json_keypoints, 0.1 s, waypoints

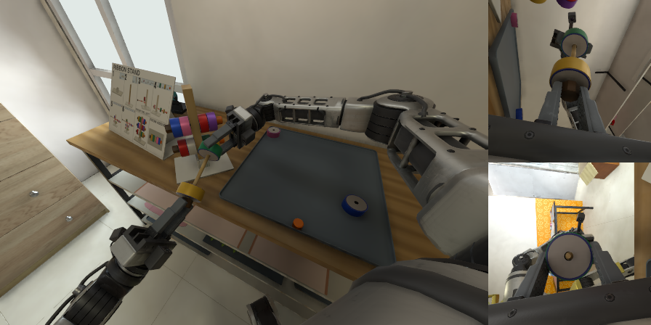R 454 -86 163, -30 92 -25, 35 -13 -93, 55. L 352 11 110, 43 -84 33, -26 23 94, 22. Base. Head -23 42. Camera 117 -33 415, 69 -29 -67, -39 -92 0
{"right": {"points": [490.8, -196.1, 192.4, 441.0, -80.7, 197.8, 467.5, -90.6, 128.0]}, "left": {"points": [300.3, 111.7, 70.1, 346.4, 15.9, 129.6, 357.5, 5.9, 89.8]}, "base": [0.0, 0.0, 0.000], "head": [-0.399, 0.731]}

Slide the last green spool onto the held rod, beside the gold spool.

{"right": {"points": [452.3, -162.6, 176.7, 404.6, -47.7, 177.9, 427.7, -56.2, 117.1]}, "left": {"points": [299.7, 111.9, 69.9, 349.0, 13.7, 119.0, 354.4, 9.1, 100.3]}, "base": [0.0, 0.0, -0.001], "head": [-0.404, 0.730]}
